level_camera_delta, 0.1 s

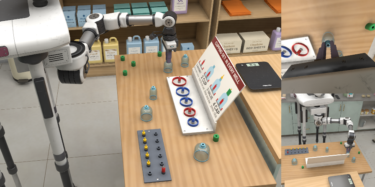R 128 919 1475, 1 100 0, -18 1 98, 15. Base. Camera 991, -1 61 79, 100 2 0

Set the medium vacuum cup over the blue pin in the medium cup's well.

R500498499500500500496
